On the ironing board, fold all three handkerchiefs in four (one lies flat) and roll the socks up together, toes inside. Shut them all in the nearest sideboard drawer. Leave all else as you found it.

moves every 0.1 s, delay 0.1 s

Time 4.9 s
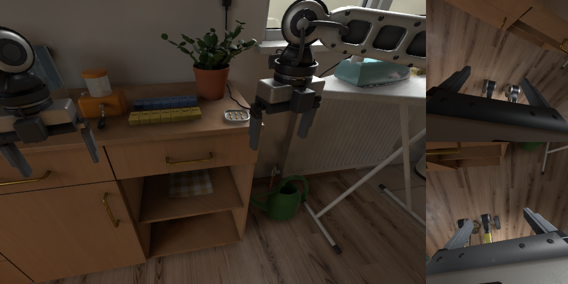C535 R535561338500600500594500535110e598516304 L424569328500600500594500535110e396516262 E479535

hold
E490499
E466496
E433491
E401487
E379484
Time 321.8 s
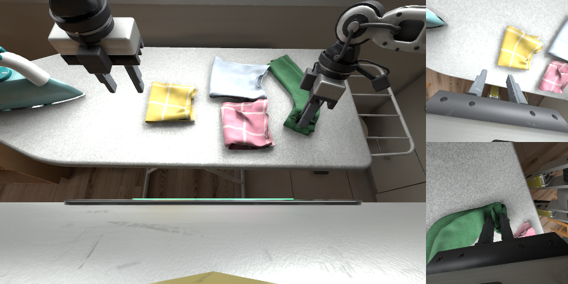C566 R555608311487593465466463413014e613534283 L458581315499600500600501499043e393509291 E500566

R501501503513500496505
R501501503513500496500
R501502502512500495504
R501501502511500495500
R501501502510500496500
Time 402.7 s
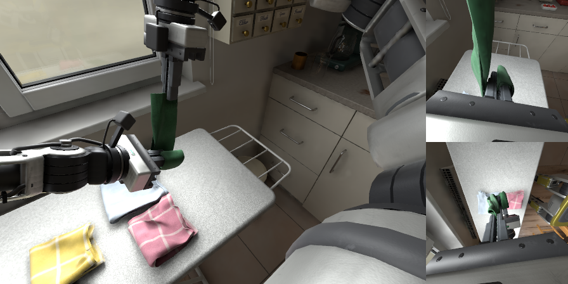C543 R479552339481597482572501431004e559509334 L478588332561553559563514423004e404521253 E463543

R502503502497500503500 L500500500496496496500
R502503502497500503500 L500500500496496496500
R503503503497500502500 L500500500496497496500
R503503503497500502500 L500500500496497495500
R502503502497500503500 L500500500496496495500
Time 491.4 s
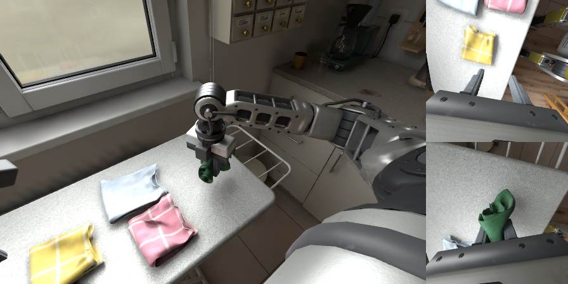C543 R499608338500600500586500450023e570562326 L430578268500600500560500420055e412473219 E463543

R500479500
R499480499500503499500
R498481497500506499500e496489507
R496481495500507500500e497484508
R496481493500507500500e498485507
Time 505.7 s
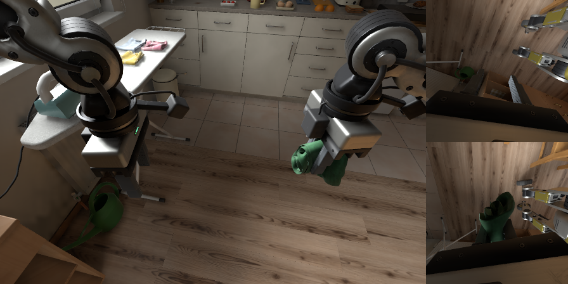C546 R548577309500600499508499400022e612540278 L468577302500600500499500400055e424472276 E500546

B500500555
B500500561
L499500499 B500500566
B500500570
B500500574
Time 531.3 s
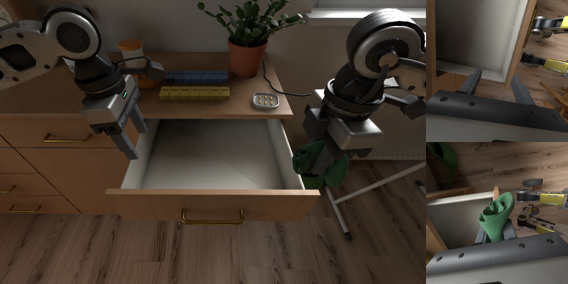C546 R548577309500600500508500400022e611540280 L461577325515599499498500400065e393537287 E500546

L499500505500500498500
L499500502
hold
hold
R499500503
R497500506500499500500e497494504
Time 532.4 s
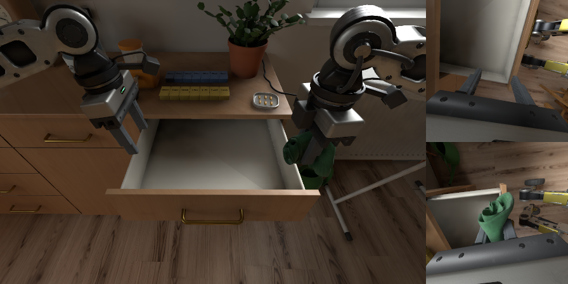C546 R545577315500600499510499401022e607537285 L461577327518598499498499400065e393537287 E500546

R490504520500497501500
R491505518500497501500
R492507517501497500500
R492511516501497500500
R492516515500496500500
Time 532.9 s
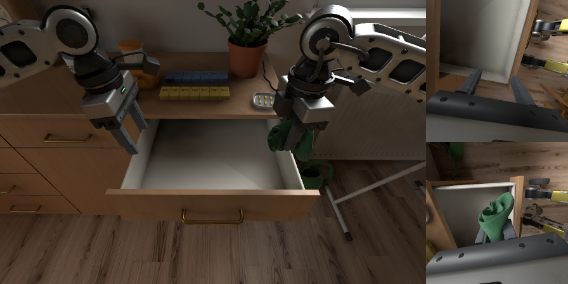C546 R539580327500600500516500401022e600538291 L461577327518598499498499400065e393537287 E500546

R493520513500496500500
R493523512501497500500
R495525509501497500500
R497525506500497500500
R499524503
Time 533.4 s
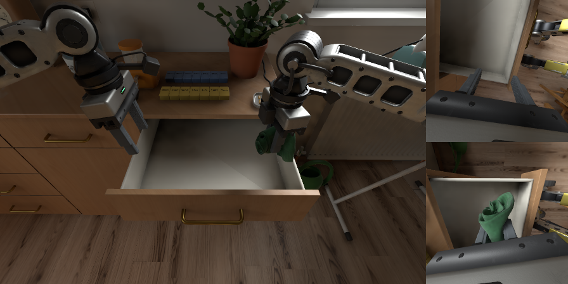C546 R536591334500600500523500403022e595543293 L461577327518598499498499400065e393537287 E500546

R499523501500499500500
R500523500
R500523500
R500523500
R500523500
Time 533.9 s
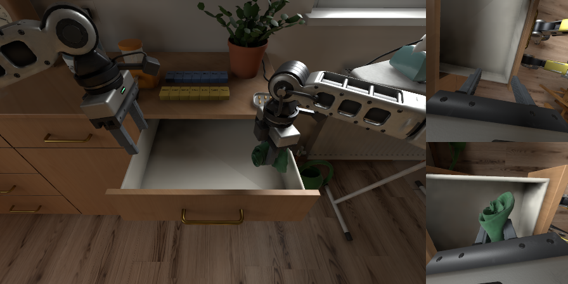C546 R535604335500600500525500403022e594548293 L461577327518598499498499400065e393537287 E500546

R500524499
R500525500
R500525500
R500525500
R500523500
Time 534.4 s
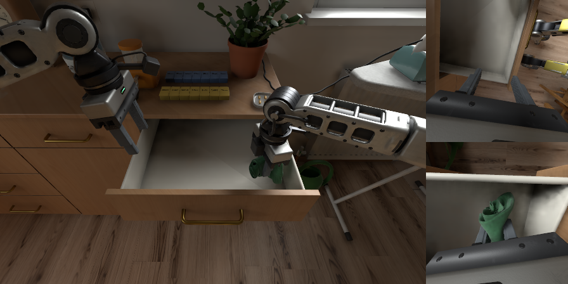C546 R535617335500600500525500403022e593554292 L461577327518598499498499400065e393537287 E500546

R500520500
R500514500
R500508500
R500504500
hold
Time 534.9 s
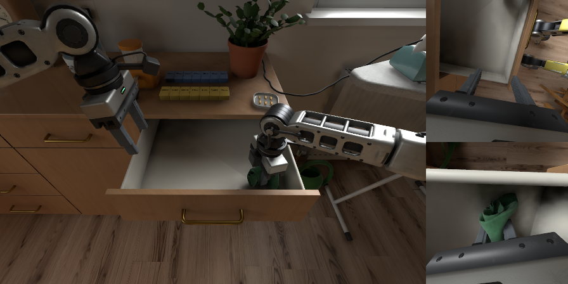C546 R535626335500600500524500403022e591558291 L461577327518598499498499400065e393537287 E500546

hold
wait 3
R500500500500500500507
hold
R500501500
R500501500500500500497
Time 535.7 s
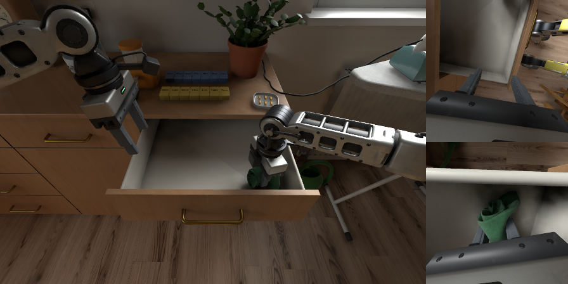C546 R535626334500600500524500403029e591558291 L461577327518598499498499400065e393537287 E500546

hold
hold
R500500501500500500510
hold
hold
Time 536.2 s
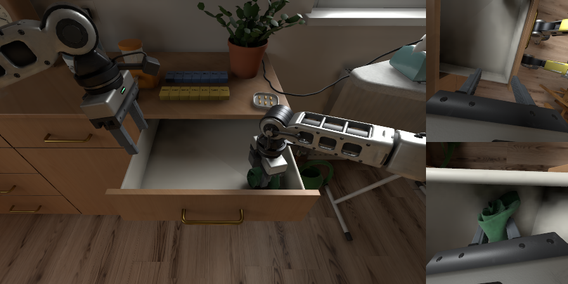C546 R535627335500600500524500403037e591558291 L461577327518598499498499400065e393537287 E500546

hold
hold
hold
hold
hold
hold
hold
hold
hold
R500501500
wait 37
R500500500500500500507
hold
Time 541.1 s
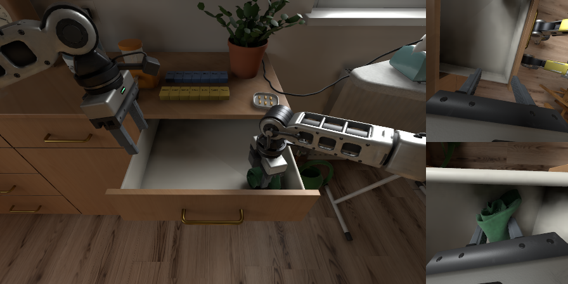C546 R535627335500600500524500403037e591558291 L461577327518598499498499400065e393537287 E500546

hold
hold
R500500500500500500508
hold
R500501501
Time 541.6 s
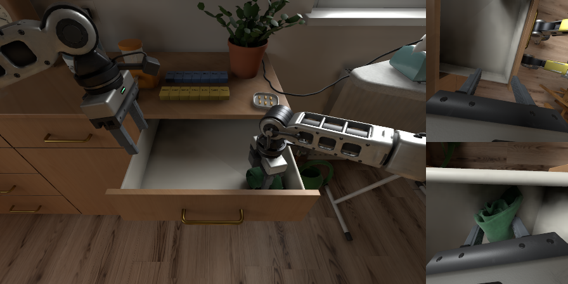C546 R535627335500600500524500403052e591558291 L461577327518598499498499400065e393537287 E500546

hold
R500500500500500500508
hold
R500500500
hold
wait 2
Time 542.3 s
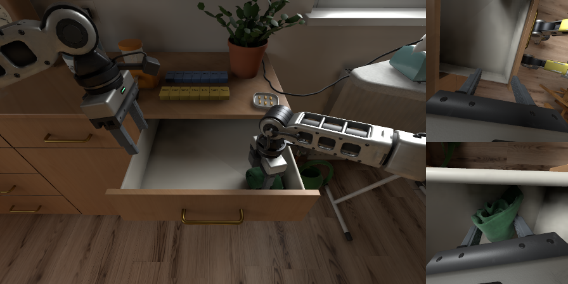C546 R535627335500600500524500403060e591558291 L461577327518598499498499400065e393537287 E500546

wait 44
R500500500500500500507
hold
hold
hold
R500500501500500500508
hold
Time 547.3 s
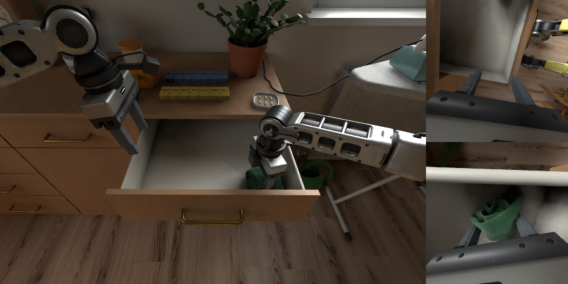C546 R535627335500600500524500403075e591558291 L461577327518598499498499400065e393537287 E500546

hold
hold
R500500500500500500508
hold
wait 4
R500500500500500500508
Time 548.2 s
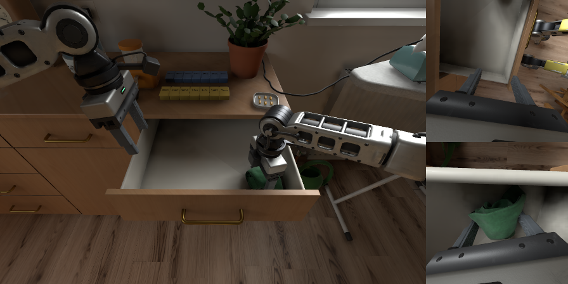C546 R535627335500600500524500403083e591558291 L461577327518598499498499400065e393537287 E500546

hold
hold
hold
R500500501500500500507
hold
hold
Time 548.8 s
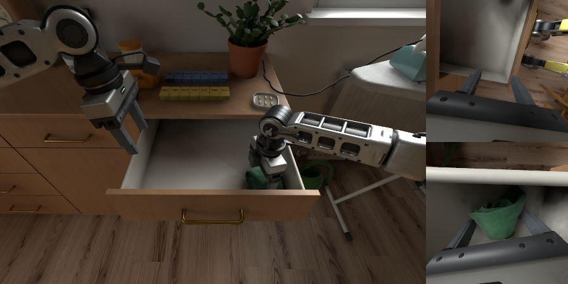C546 R535627335500600500524500403098e591558291 L461577327518598499498499400065e393537287 E500546

hold
R500501500500500500506
hold
hold
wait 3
R500500500500500500503
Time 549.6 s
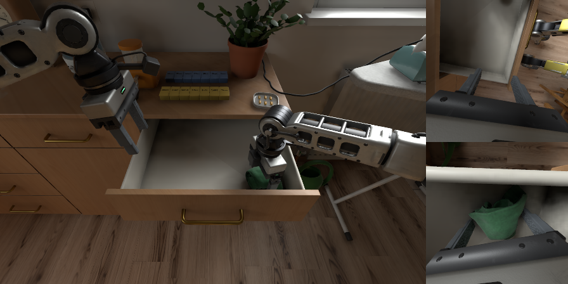C546 R535627335500600500524500403104e590558291 L461577327518598499498499400065e393537287 E500546

hold
hold
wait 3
R500496500
R500492500
R500486500
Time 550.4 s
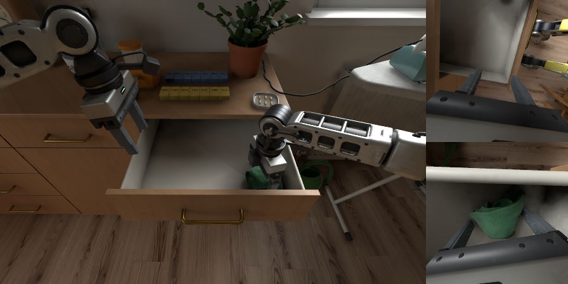C546 R535626335500600500524500403107e590558291 L461577327518598499498499400065e393537287 E500546

R500480500
R500475501
R500472500500500500497
R500471500
R500470500500501500489
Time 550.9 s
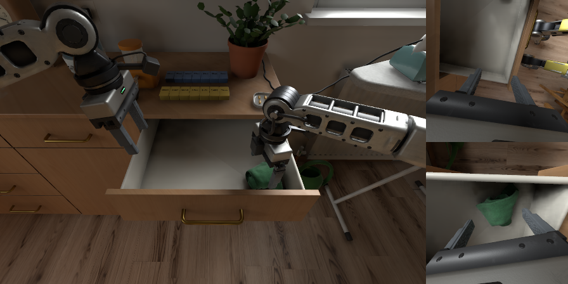C546 R535614335500600500524500403104e592553292 L461577327518598499498499400065e393537287 E500546

R500470499500503500500
R501470497500505500489
R503470496500506500500
R504471495500505500490
R505472494
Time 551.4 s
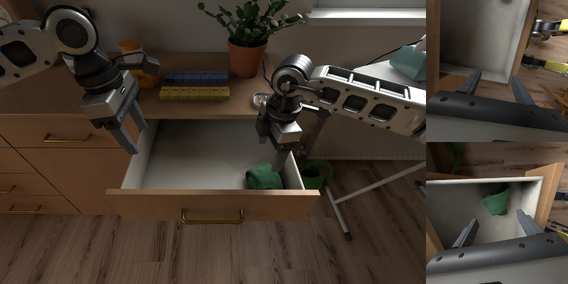C546 R536598334500600501517501401073e595547293 L461577327518598499498499400065e393537287 E500546

R505474492499498500492
R507477489499492500500
R508478486500487500492
R511479483500486500500
R512480481500486500494
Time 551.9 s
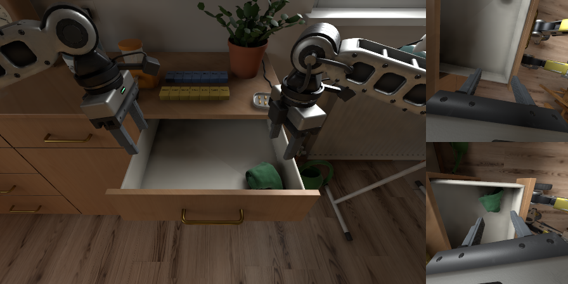C546 R540584328500600501529501404057e600541291 L461577327518598499498499400065e393537287 E500546

R512483481500487500500
R511487482499488500500
R509491487499492500500
R505495492500495500500
R502498496
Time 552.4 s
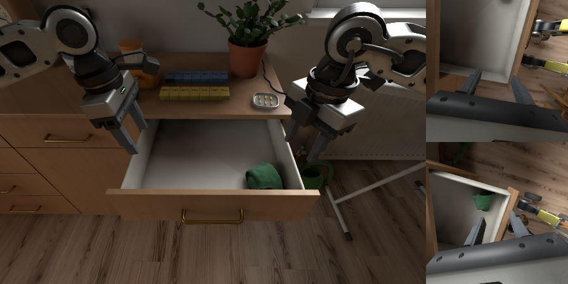C546 R545577320499600500547501412051e607537285 L461577327518598499498499400065e393537287 E500546

R501499499500499500497
R500500500499500500497
hold
hold
hold
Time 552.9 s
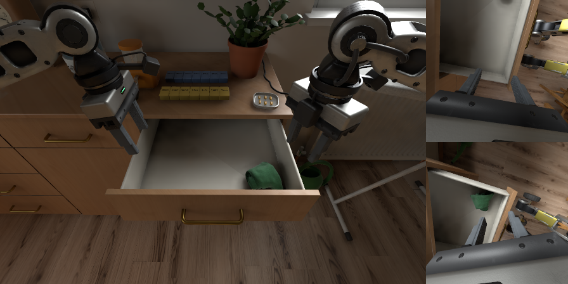C546 R545577319499600500549500413048e607537285 L461577327518598499498499400065e393537287 E500546

R500499500 L500499500
R500494500e500492500 L500495500e500493500
R500488500e500486500 L500488500e500486500
R500483500e500481500 L500482500e500481500
R500479500e500479500 L500478500e501479501
R500473500e500476501 L500473500e501476501
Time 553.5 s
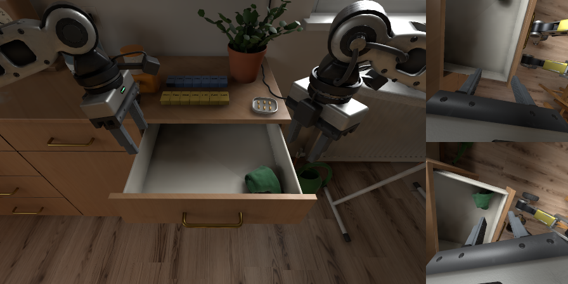C546 R545577319499600500549500413048e607538285 L461577327518598499498499400065e393538287 E500546

R500476500e500479501 L500477500e501479501
R500483500e500484500 L500484500e500484500
R500484500e500484500 L500484500e500484500
R500484500e500484500 L500483500e500483500
R500483500e500484500 L500483500e500484500
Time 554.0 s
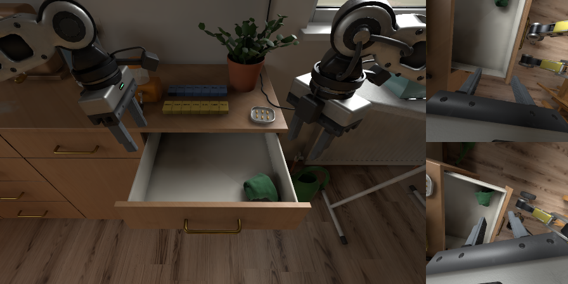C546 R545575319499600500549500413048e607536285 L461575327518598499498499400065e393537287 E500546

R500483500e500483500 L500483500e500483500
R500482500e500482500 L500483500e501482500
R500481500e500480500 L500481500e500480500
R500481500e500481500 L500481500e500481500
R500482500e500482500 L500481500e500482500
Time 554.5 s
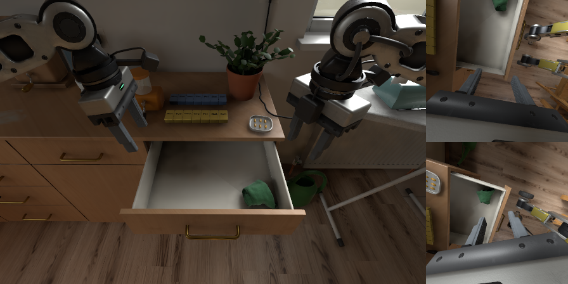C546 R545575319499600500549500413048e607537285 L461575327518598499498499400065e393537287 E500546

R500481500e500481500 L500482500e501482500
R500479500e500479500 L500480500e501479500
R500478500e500478500 L500478500e500477500
R500479500e500478500 L500478500e500478500
R500482500e500480500 L500482500e500480500
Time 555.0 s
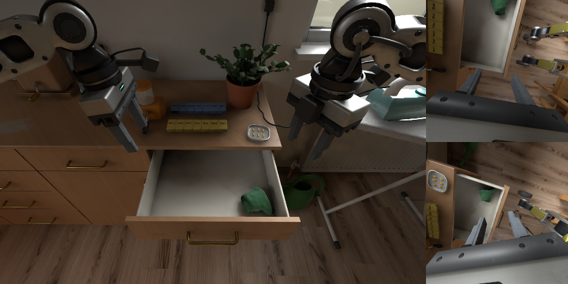C546 R545575319499600500549500413048e607537285 L461576327518598499498499400065e393537287 E500546

R500488500e501484499 L500488500e500483500
R500494500e500491499 L500494500e500491500
hold
R500500500
hold
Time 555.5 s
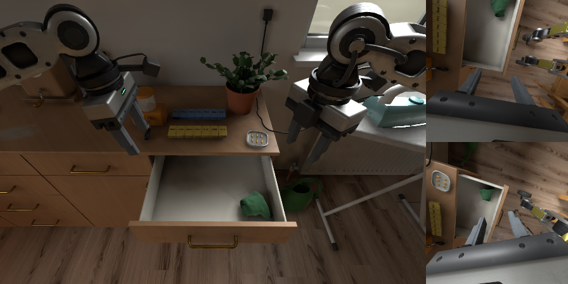C546 R545577319499600500549500413048e607537285 L461578327518598499498499400065e393537287 E500546

hold
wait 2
B499500500
B497500500
B496500500
B495500500
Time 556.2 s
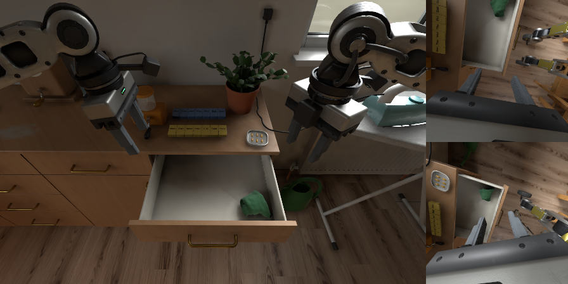C546 R546577319499600500549500413048e607537284 L461578327518598499498499400065e393537287 E500546

B494500500
B493500500
B492500500
B491500500
B491500500
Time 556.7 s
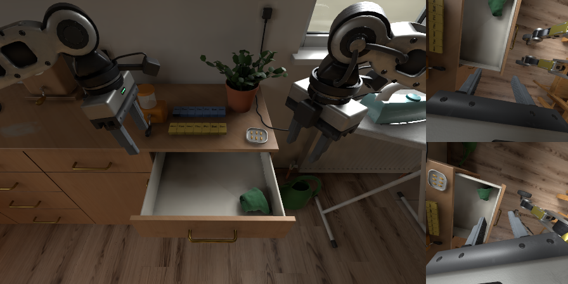C546 R546577319499600500549500413048e607537285 L461578327518598499498499400065e393537287 E500546

B491500500
B490500500
B489500500
B489500500
B489500500
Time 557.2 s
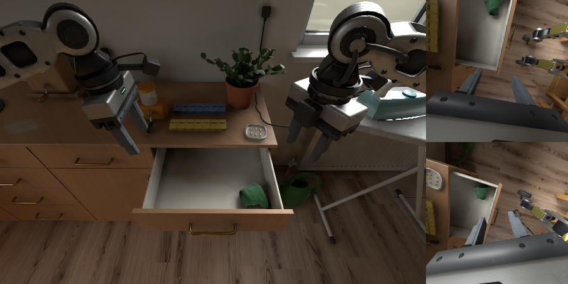C546 R546577319499600500549500413048e607537285 L461578327518598499498499400065e393537288 E500546

L500500500 B490500500
B490500500
B490500500
B491500500
B492500500
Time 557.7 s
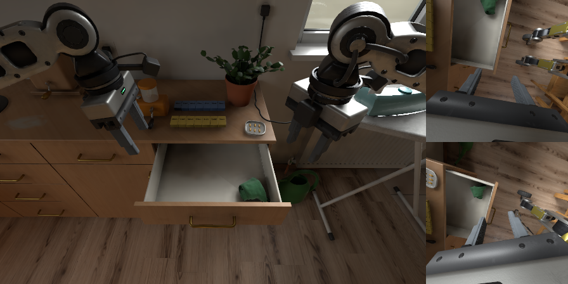C546 R546577319499600500549500413048e607537285 L461578327518598499498499400065e393537287 E500546

B492500500
B493500500
B494500500
B495500500
B496500500
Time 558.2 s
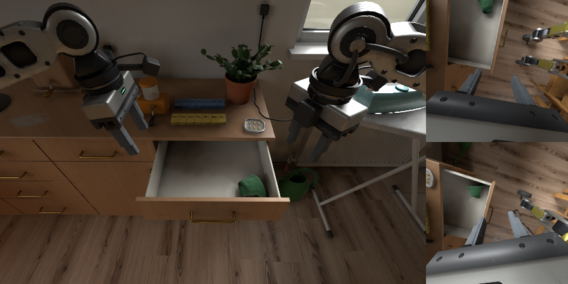C546 R546577319499600500549500413048e607537285 L461578327518598499498499400065e393537287 E500546

hold
hold
hold
hold
hold
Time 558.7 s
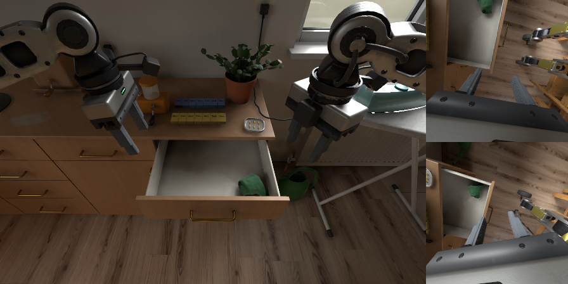C546 R546577319499600500549500413048e607537284 L461578327518598499498499400065e393537287 E500546

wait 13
E500503
E500518
E500538
E500549
E500540
hold
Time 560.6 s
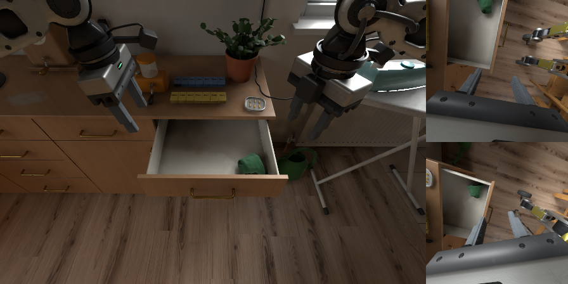C553 R546575320499600500549500413048e607535286 L461575329518598499498499400065e393535289 E500553

hold
hold
hold
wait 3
B500500497
B501500491
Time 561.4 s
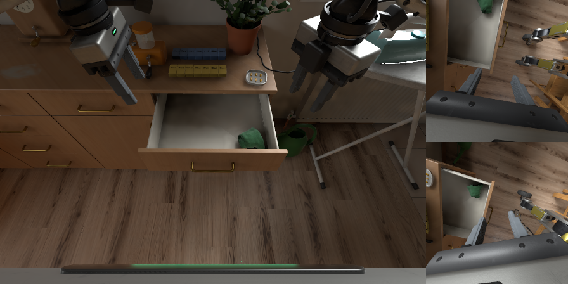C558 R546573322499600500549500413048e607533287 L461574330518598499497499400065e393533290 E500557

B502500484
B502500476
B502500469
R501500499 L501500500 B503500462
B504500455
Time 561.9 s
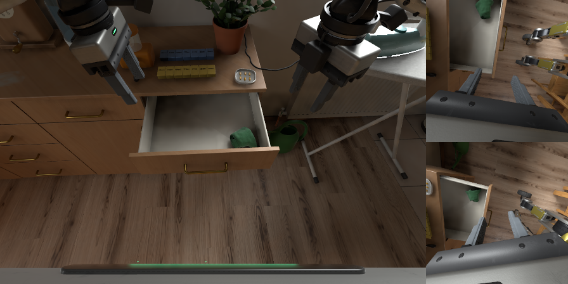C558 R546573322499600500549500413048e608533287 L461574330518598499497499400065e393533290 E500557

B505500449
B505500443
B505499438
L501500500 B506499433
R501500500 B506500428
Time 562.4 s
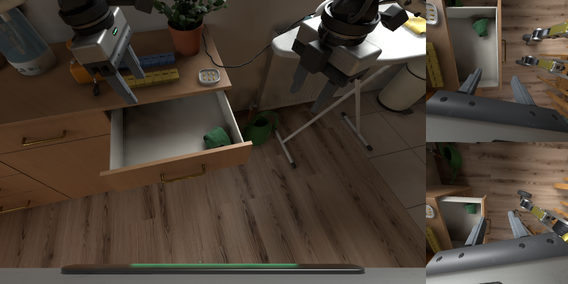C558 R546573321499600500549500413048e609533284 L461574330518598499497499400065e395533293 E500557

B506500424
B507499421
B507499419
B507500417
B507500416
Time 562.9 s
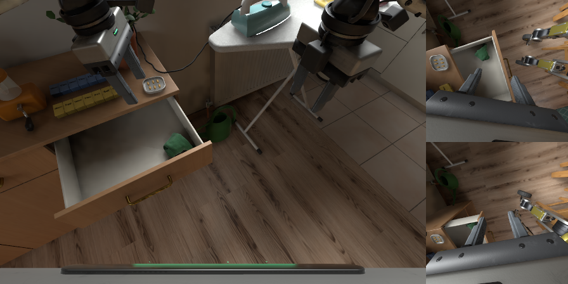C558 R546573322499600500549500413048e610533284 L461574330518598499497499400065e396533294 E500557

B507499416
B507499416
R501500500 B507500416
B507500418
B507499420
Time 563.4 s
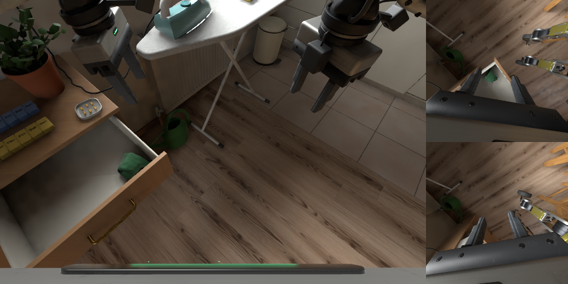C558 R546573321499600500549500413048e610533284 L461574330518598498497499400065e396533294 E500557

B507499423
B507500426
B506500430
R499500500 B505500435
B505500440
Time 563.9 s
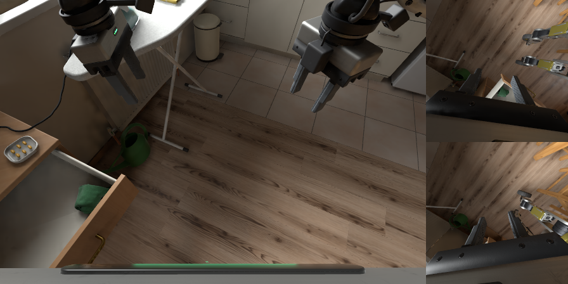C558 R546573321499600500549500413048e608533287 L461574330518598498497499400065e394533290 E500557

B505500446
L499500500 B504499452
B504499459
B503500465
R499500500 B502500472
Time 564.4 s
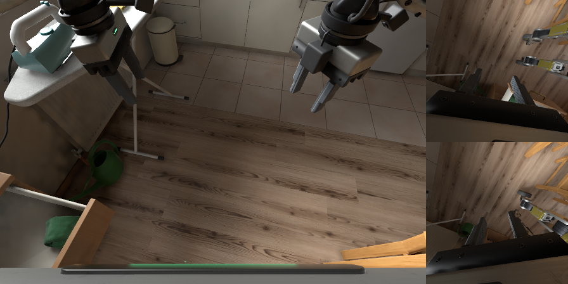C558 R546573322499600500549500413048e608533287 L461574330518598499497499400065e393533290 E500557

L499500500 B501500479
B501500487
R499500501 L499500500
R499500501 B502500499
B506500500
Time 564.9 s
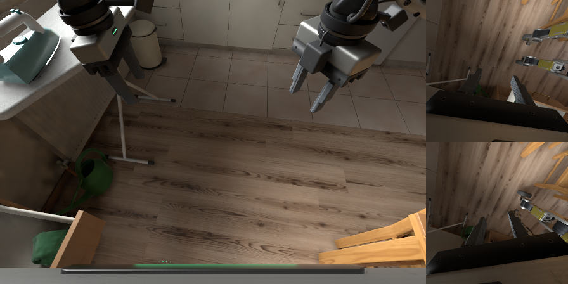C558 R546573322499600500549500413048e607533287 L461574330517598499497499400065e393533290 E500557

B511500500
B515500500
B520500500
B524500500
L500500500 B528500500
